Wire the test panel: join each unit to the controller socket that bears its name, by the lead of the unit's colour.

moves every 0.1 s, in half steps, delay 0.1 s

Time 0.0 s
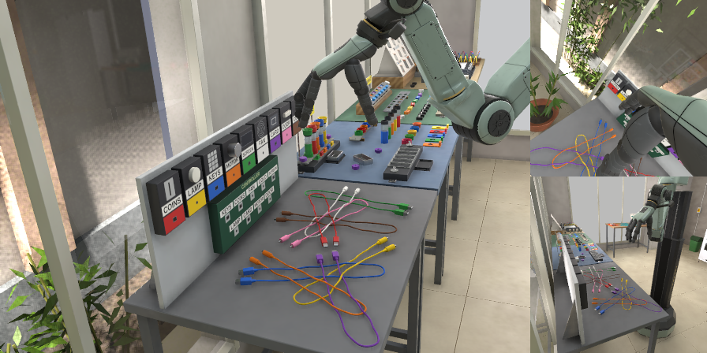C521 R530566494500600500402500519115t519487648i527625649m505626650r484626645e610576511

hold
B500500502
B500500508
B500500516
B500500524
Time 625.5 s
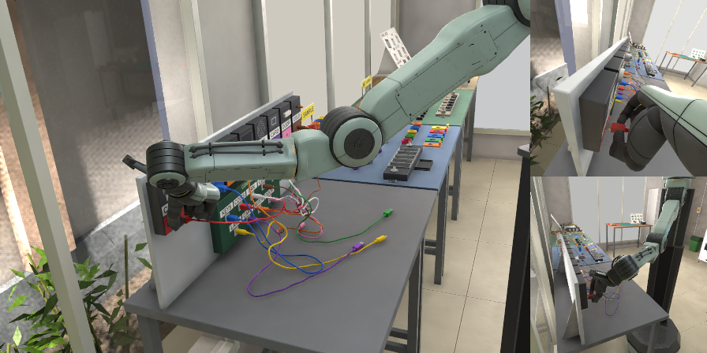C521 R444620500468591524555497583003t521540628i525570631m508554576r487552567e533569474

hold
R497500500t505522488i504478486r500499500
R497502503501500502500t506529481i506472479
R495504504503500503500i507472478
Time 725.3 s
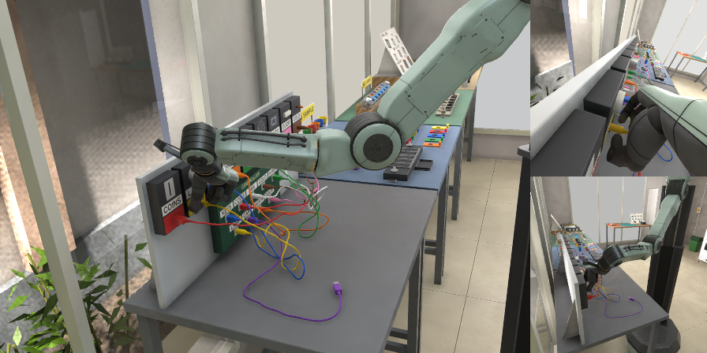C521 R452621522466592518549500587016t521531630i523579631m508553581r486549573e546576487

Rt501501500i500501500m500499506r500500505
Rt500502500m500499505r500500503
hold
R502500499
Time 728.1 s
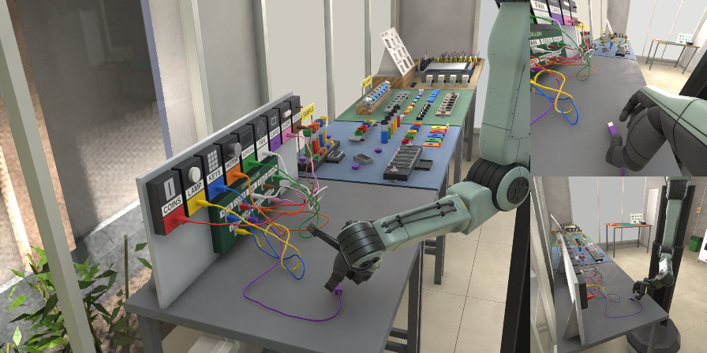C521 R530665496464588531565500576017t522531629i523582631m508552589r487549580e611605488

R503510500
hold
hold
R497500503497506500500
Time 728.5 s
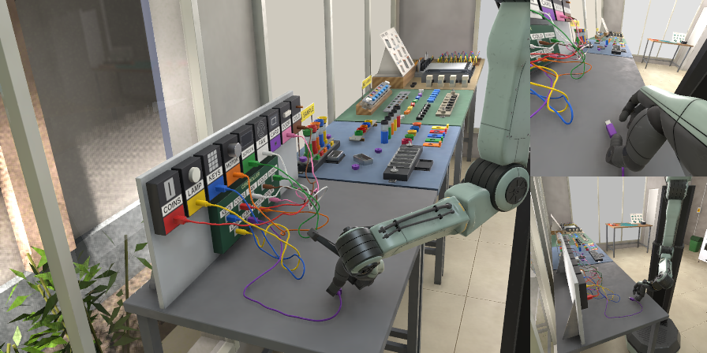C521 R530666496465588531566499575017t522531629i523582631m508552589r487549580e610605488

R495502507496512501500
R492506512494520502500
R490510516493526504500
R491516515494526502500
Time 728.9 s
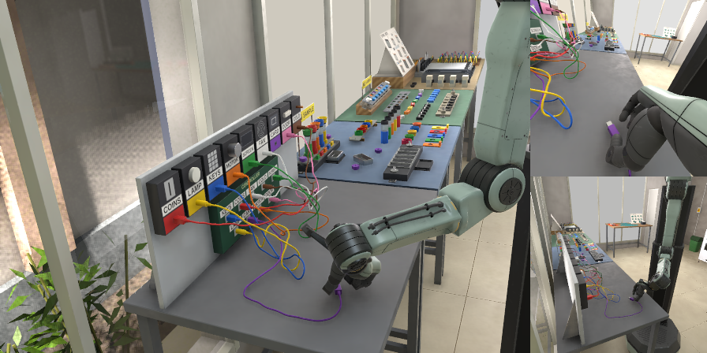C521 R529667498468589532574503567017t522531629i523582631m508552589r487549580e607604487

R493520511497524500500
R497524505499518498500
R498524501499510498500
R500518500
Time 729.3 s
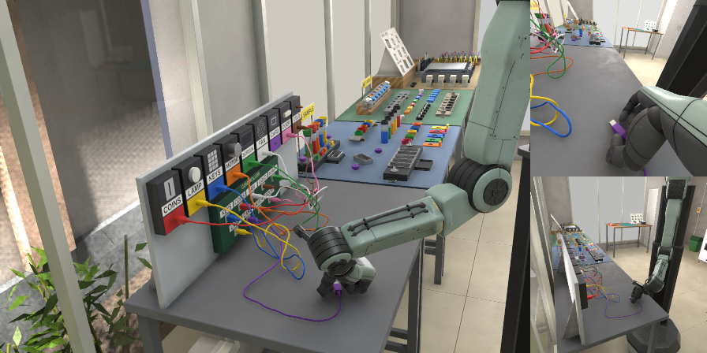C521 R528673501473590535584504553017t522531629i523582631m508552589r487549580e599603485

R500508500
hold
hold
R500502497t500503500i500497500
R502502496t500504500i500495500
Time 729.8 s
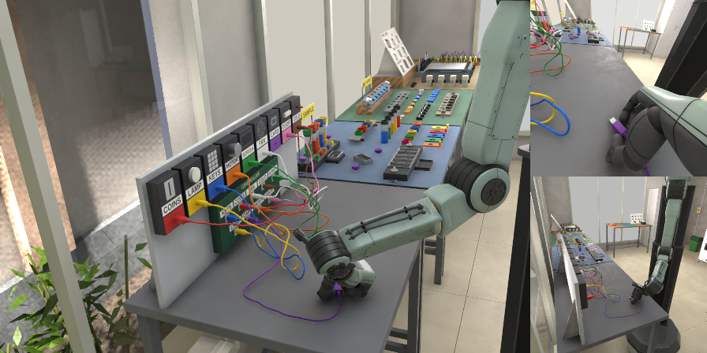C521 R528674501473590535584504553016t522532629i523581630m508552589r487549580e599603485

Rt500504500
Ri501496501
Rt500502500i501496501
Rt500502500i501496500
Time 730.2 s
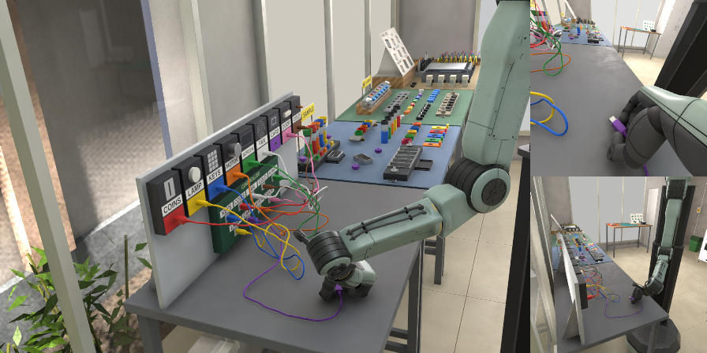C521 R528674500474590535584504553010t522536629i524576630m508552589r487549580e599603485

Rt500503500i500495500
Rt500499500i499500500
Rt501505497i501494497m500500498r500500498
Rt501512494i502489494m500499496r500500496
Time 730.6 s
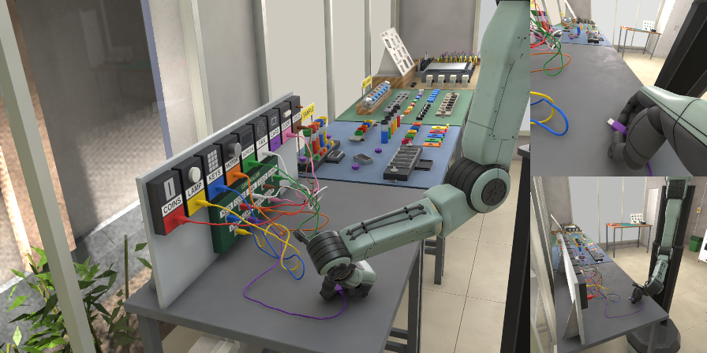C521 R528674500473590535584504553006t522537629i524572630m508552589r487549580e599603485

Rt502516492i503485492
Rt501510496i501491495m500500496r500500496
Rt501507497i501493497m500500496r500500497
Rt501506498i501494498m500500496r500500497
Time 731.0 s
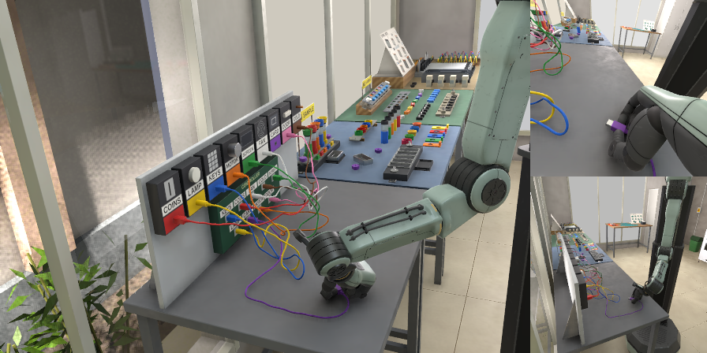C521 R528674500473590535584505553002t522540627i524570629m508552585r487549575e599603485

Rm500500496r500501497
Rm500500496r500501497
Rt501507498i501492497m500500496r500501497
hold
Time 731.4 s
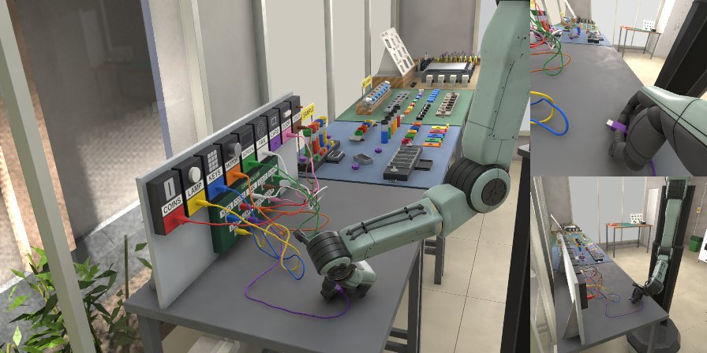C521 R528674500473590535584505553002t522540628i524570630m508552579r487550571e599603485

R501498502500498500500m500501498r500501497
R501492504500496500500
R502480509502492499500
R503470516502486499500
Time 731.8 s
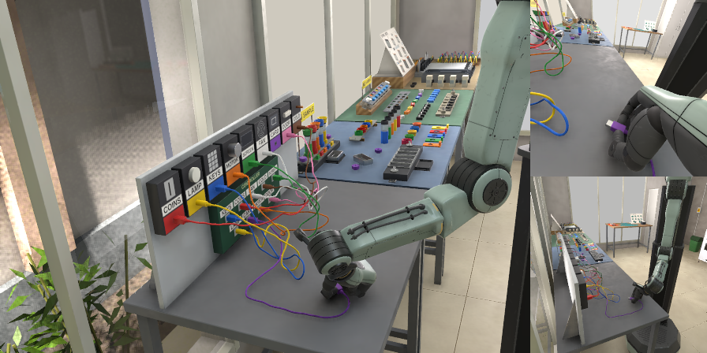C521 R528673500473590534584505555003t522539628i524570630m508553576r487551568e600603485

R508468525502486499500
R513468541502490499500t502510496i502491495m500501500r500501500
R517470556502494499500t502512495i502489494
R523474569t502513494i502487493
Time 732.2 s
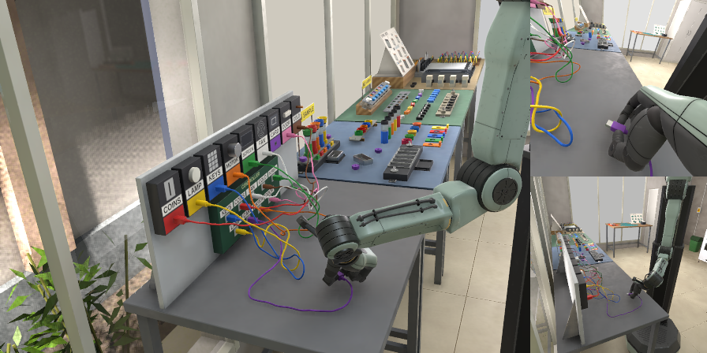C521 R530665508471590532578503563003t522540628i524570630m508553576r487551567e609605489

R527476576504502499500t502515493i503486492
R528476578t502517492i503484491
R526476579503504497500t503517492
R526476579t504518492i502483490
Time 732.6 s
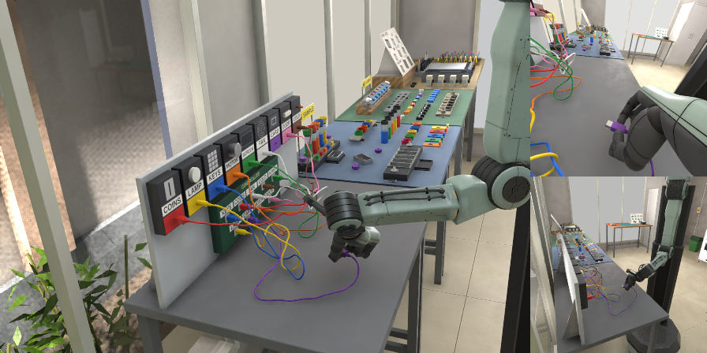C521 R535660523472590533578502562002t521540628i526570631m508554576r487552567e615605490

R525476578504506499500t504517492
R525476578504508499500
R526474579503510500500
R526474579503512500500
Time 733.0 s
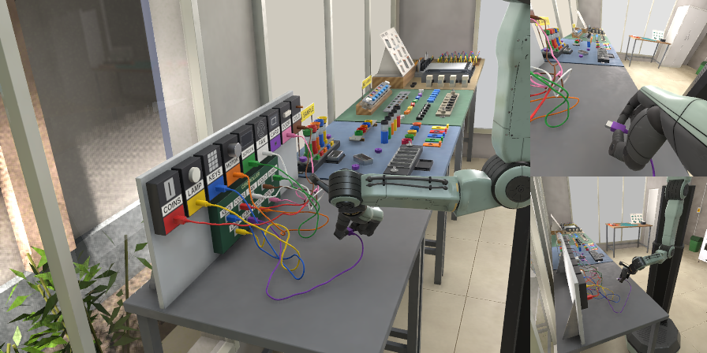C521 R542654543475590535581500559003t522540629i524570631m508554576r487552567e619605490

R524474579503512500500
R524474579502512499500
R524474579502512499500
R524474579503512500500
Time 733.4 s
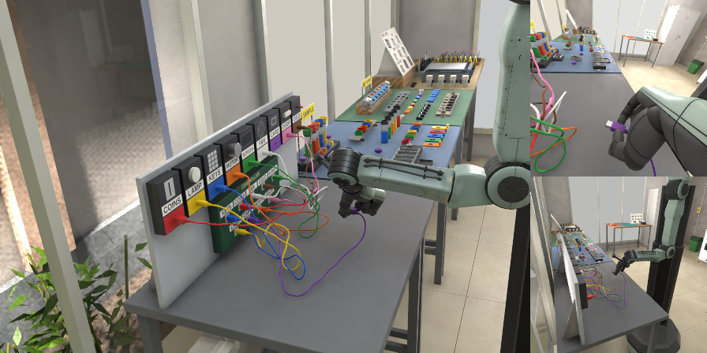C521 R547649558477590536585500552003t522540629i524570631m508554576r487552567e617605490

R523474575503510500500
R516474570
R511474564
R509472558502498499500
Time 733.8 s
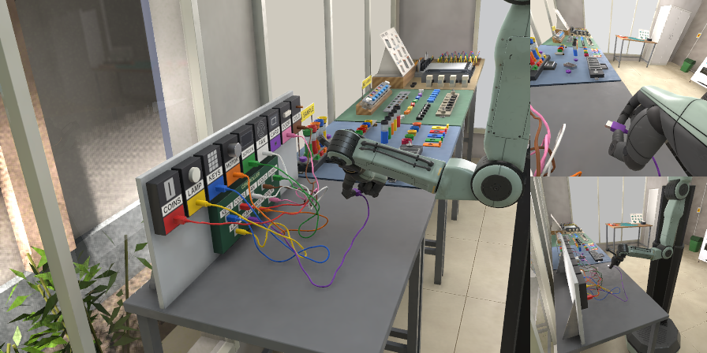C521 R552643575479590538588500547003t522540629i524570631m508554576r487552567e613605493

R505472556502494499500
R506474555501494502500
R506472555501494502500
R506472555502494499500
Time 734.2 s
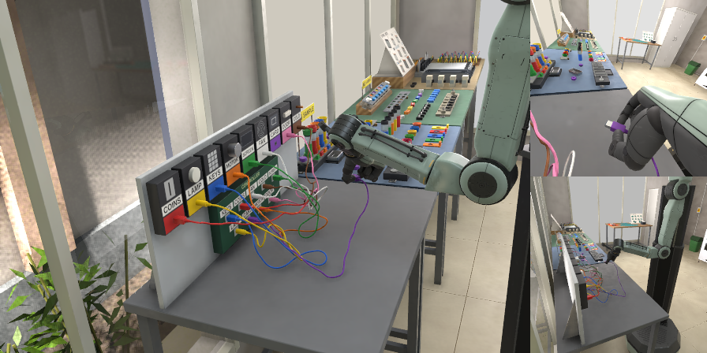C521 R554637587478590537587500550003t522540629i524570631m508554576r487552567e609604496

R506472555502494499500
R506474555501494502500t503516492i504484490m500500499
R506474552501494502500t502512495i503487493r500500499
R507474549502496499500t502509496i502490494m500501499
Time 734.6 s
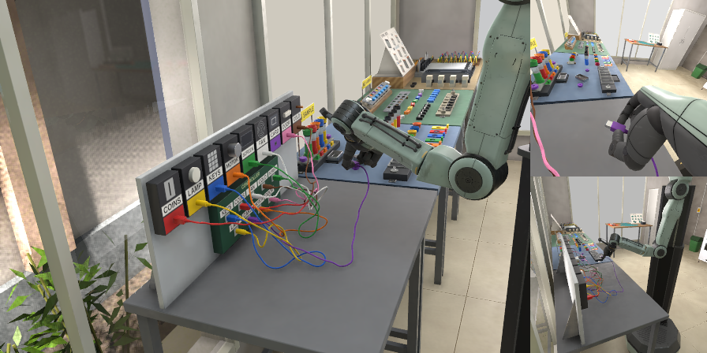C521 R556631601476590536584501555003t522540629i524570631m508554576r487552567e605603503

R505480540502496499500t502508497i502491495
R504486527
R501492514t501508497
Rm500499501r500500501
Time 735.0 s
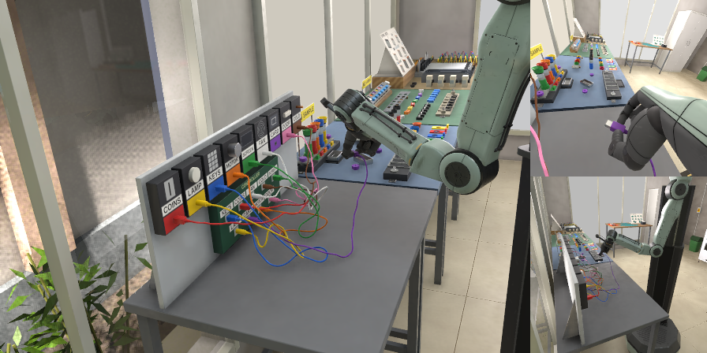C521 R557627609476590536582500557003t523540629i525570631m508555575r487552567e603603506

hold
hold
hold
R491496502500496500500
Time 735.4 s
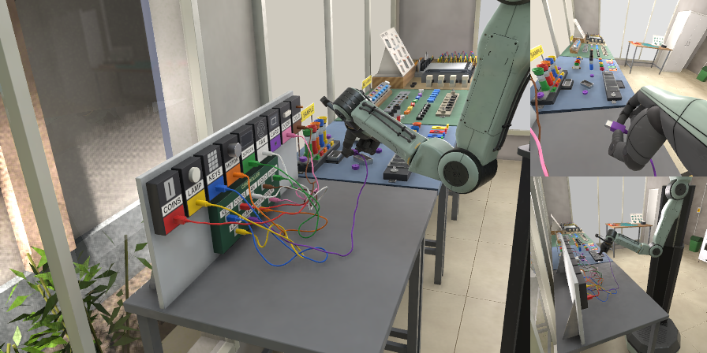C521 R557627609476590536582500557003t522540629i525570631m508554576r487552567e602602507

R483490504500490500500
R467484507500482500500
R454478510500476500500
R448474512500474500500
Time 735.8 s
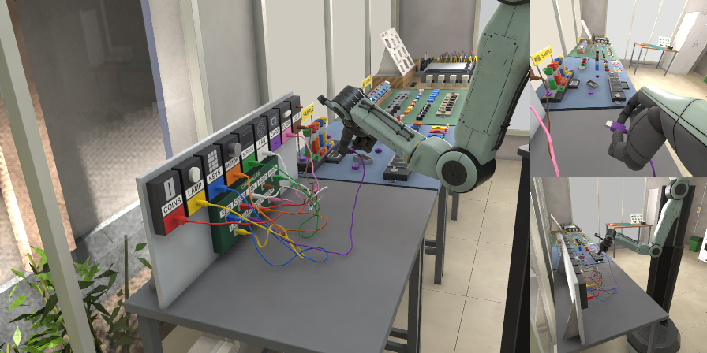C521 R551624610472590533576500565003t522540629i525570631m508554576r487552567e600602509

R442472514500472500500
R436478517499472498500
R427484521499474498500t502509496i502490494
R416494527499476496500
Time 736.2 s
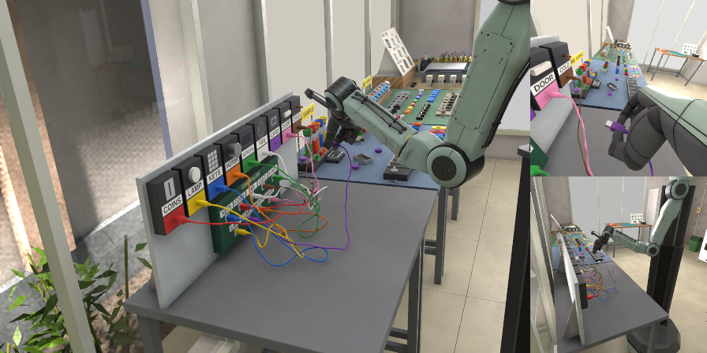C521 R539619613467591527563499578003t522540629i525570631m508554576r487552567e596600512

R412502531496476493500t502511495i502489493
R412506531496478493500t502513495i502487493
R419506530499482493500t502515494i502485492
R435506525499488496500t502516492i502484490
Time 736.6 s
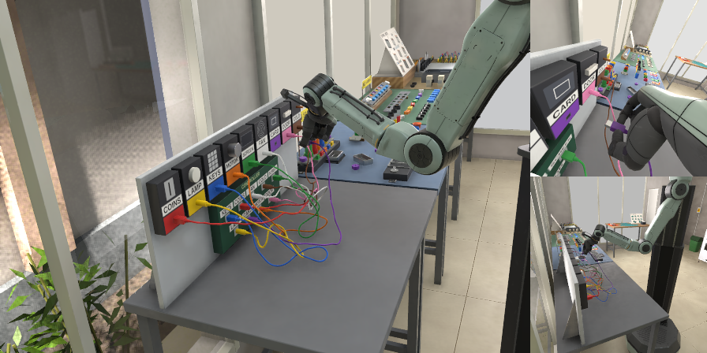C521 R520619619468593519548498588003t523540629i525570631m508554576r487552567e585595522

R453504518500494497500t503518491i504482489
R470504511
R485504507
Rt504516493i502484490
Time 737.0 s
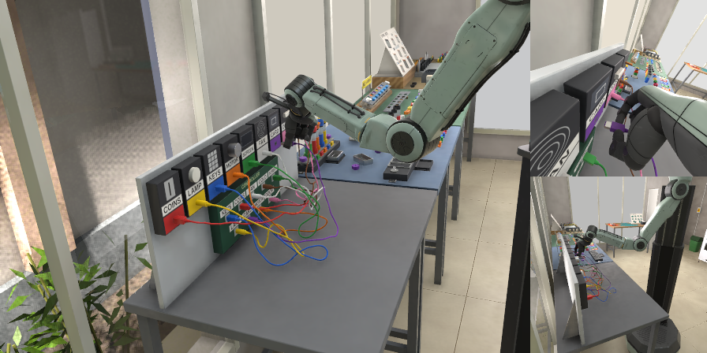C521 R508621624470594517543497590002t522540629i525570631m508554576r487552567e577589528

R498500501t503512495i503488493m500501499r500501499
R500500500t502508496i502492495
hold
Rr500499500
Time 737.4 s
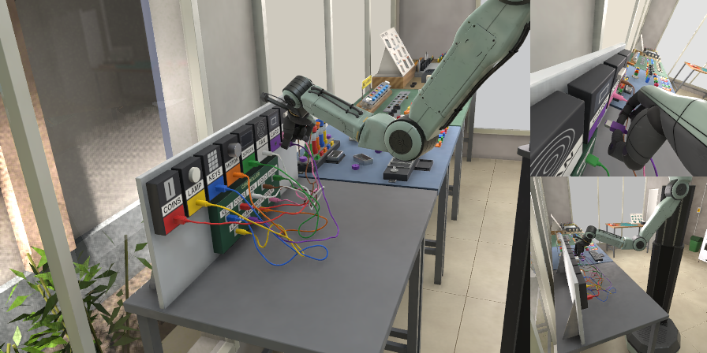C521 R508621624470594517543497590003t523540629i525569631m508555575r487553567e577589528

hold
R500498500
R496498501499498498500
R490498503497498497500
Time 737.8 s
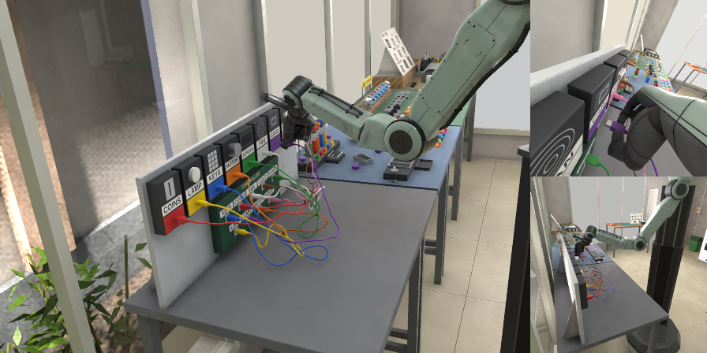C521 R508621624470594517543497590003t523539629i525569631m508555575r487552567e577589528

R487500506496500495500
R485500507
R487498506
R493498504
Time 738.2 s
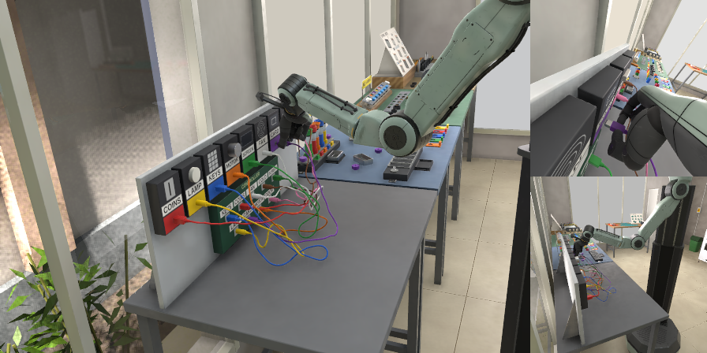C521 R505621625472595515542498591003t523539629i525569631m508555575r487552567e574587530

R494498502
hold
hold
R498500501
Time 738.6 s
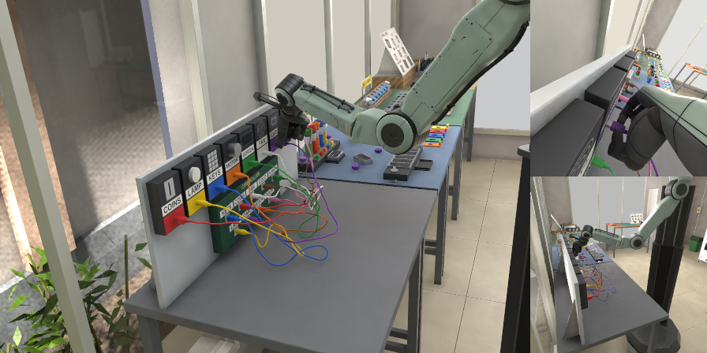C521 R504621626472595515542498591003t523539629i525569631m508555575r487552567e573586531

Rt501509496i501491495m500499501
Rt501511495i501489494
R498500501t502516493i503485491r500500501
R497502503t502515493i503486492
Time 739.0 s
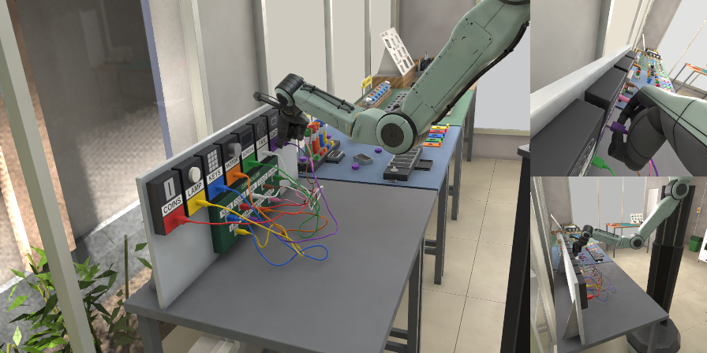C521 R503621626472595515542498591003t523539629i524569630m508554576r487552567e573586531

R494502502501502502500t503518492i503483490
R488502502503506503500t503520490i502480487
R484502503503506503500t504524487i504477484
R483502504503504503500t506527484i506475482
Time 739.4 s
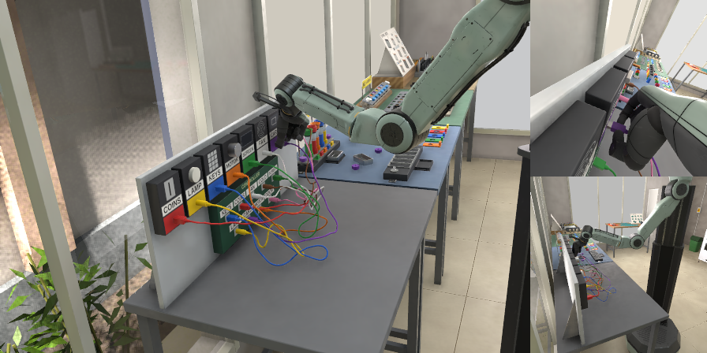C521 R502621627471594517545497589002t521540629i524570631m508554576r487552568e572585531

R481502502501504504500t506529482i506473479
R477500503t507530481i507472478
R475500505
R475500505500500500500
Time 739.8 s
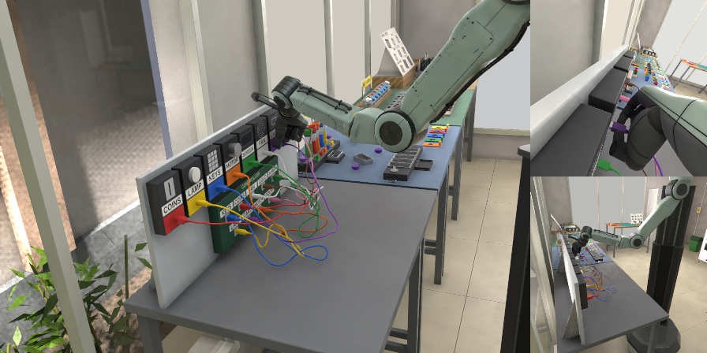C521 R501621627469593519547498588002t521540629i524570631m508554576r487552568e571584531

R478500502
Rt506530481i507471479
R478500502
hold
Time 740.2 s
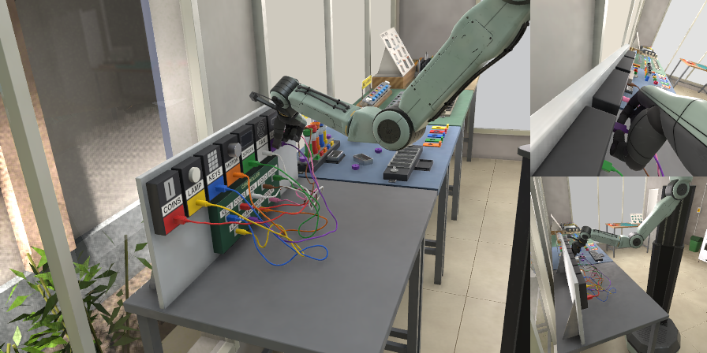C521 R501621627469593519548498588002t520541629i524570631m508554576r487552568e570584532

hold
R484500500t507528482i507472480r500500499
R486500499t507525485i506475483m500501499
R493500498t506521488i505478486m500501498r500501499
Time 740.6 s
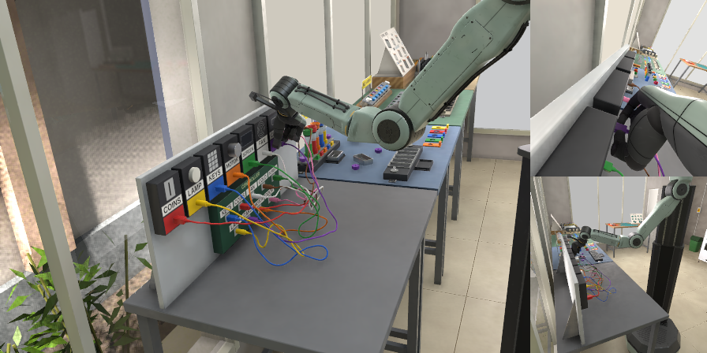C521 R500621627469593519548498588002t519541629i524570631m508554576r487552567e570584532

R499502498t505517491i504482489r500501499
R503502497t504513493i503486492
R506500498t504510495i502489494
Rt503508496i502490495m500500501
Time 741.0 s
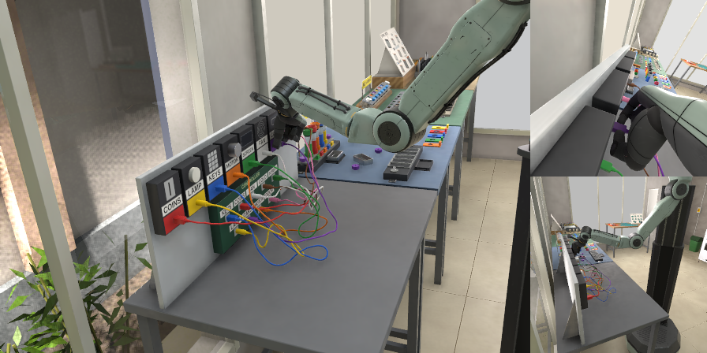C521 R501621627469593519547498588003t521540629i524570631m508555574r487553566e571585531

R503500497i501491495r500499501
Rt502507497i502492496
hold
Rt501505498i501495497
Rt500502499i500498499
Rt499500500i499500500
Rt500499500i500501500
Ri500501500
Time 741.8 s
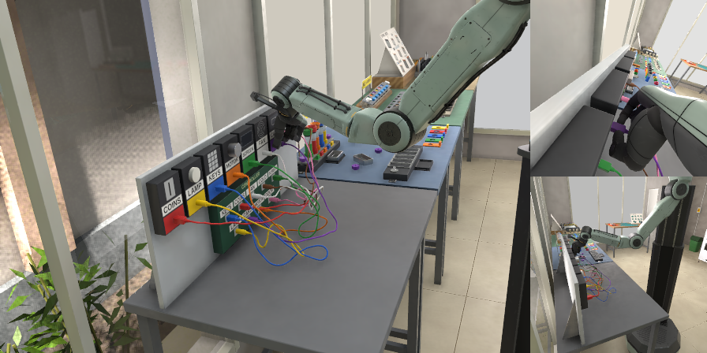C521 R501621627469593519547498588005t521539629i524571632m508555575r487552567e571585531

Rt500499500i500501500
Rt500497500i499503500
Rt500493500i499508499m500499504r500499503
Rt501490501i499510499m500499507r500498506
Rt501490501i499510499m500500507r500499507
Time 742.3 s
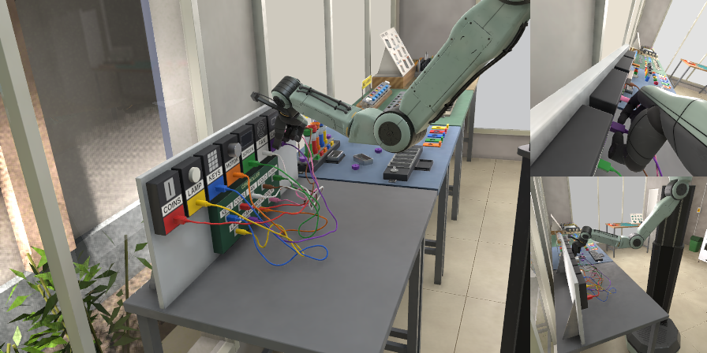C521 R501621627469593519547498588013t521533629i523577631m508554577r487551569e571585531

Rt501490501i499510500m500500507r500499507
Rt498491505i498510503m500499506r500499506
Rt496490511i497510509m500499505r500499504
Rt497490515i497510514m500499504
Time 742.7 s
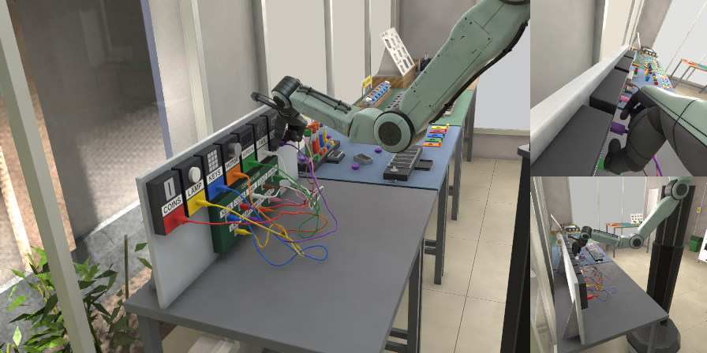C521 R501621627469593519547498588032t521521633i521591633m508553587r487549578e571585531

Rt500493512i499509514r500500501
Rt502495507i500505509
Rt501499503
Rt500500501
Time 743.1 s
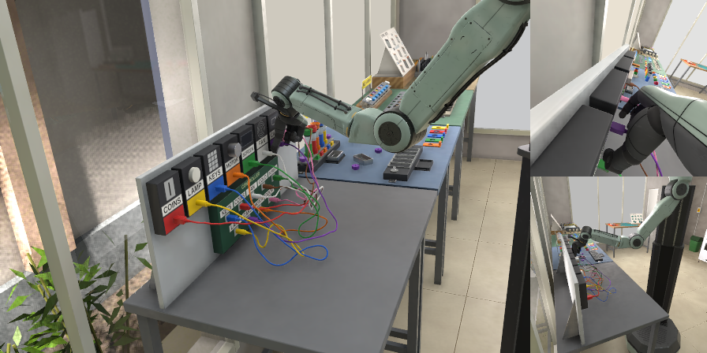C521 R501621627469593519547498588048t520510648i519602649m508552590r487549579e571585531

hold
hold
hold
R504496499
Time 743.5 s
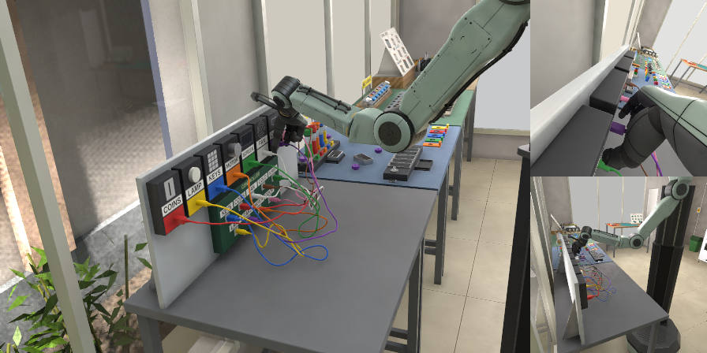C521 R501621627469593519547498588047t520511649i519602650m508552590r487549579e571585531

R511492494
R521484488
R530476483500498500500
R540470470500490500500
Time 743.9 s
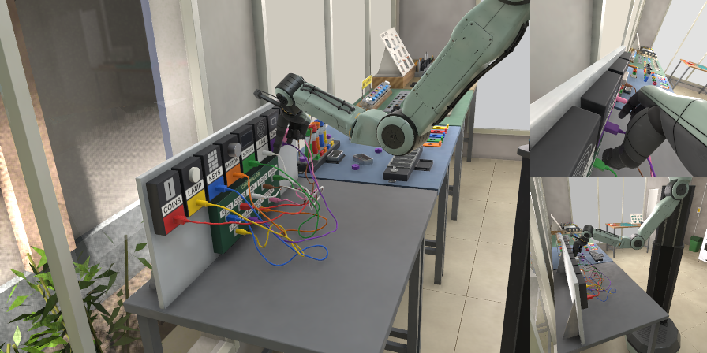C521 R506618625469593519547498588047t520511649i519602650m508552590r487549579e574587529

R547470456499480498500
R551474442497468497500
R551480432497456497500
R553486423499450496500
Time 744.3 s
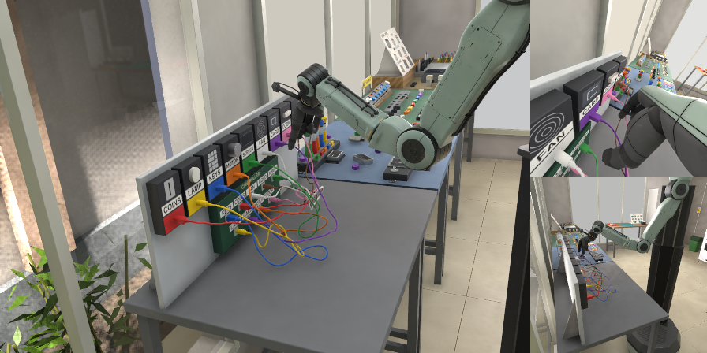C521 R516612612467594510525498597047t520511649i519602650m508552590r487549579e587596520

R555488419499446496500
R555490416496444495500
R557492415498444494500
R557496415498444494500
